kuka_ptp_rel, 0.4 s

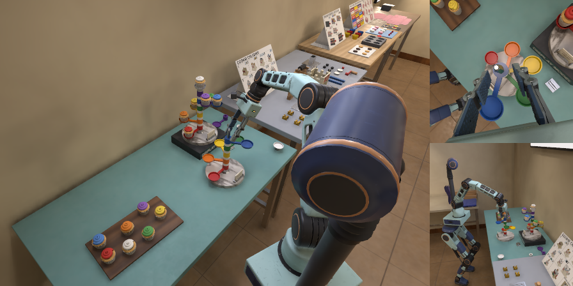R joints 34 38 21 77 14 71 -102, 589 -86 255, 8 43 -90, 99 -17 0, 48. Torso joints 327. Base. Camera -187 472 996, 65 -40 -64, -49 -87 4

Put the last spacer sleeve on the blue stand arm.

PTP_REL {A1 -0.16, A2 -4.06, A3 0.52, A4 -5.65, A5 0.70, A6 8.97, A7 4.06}
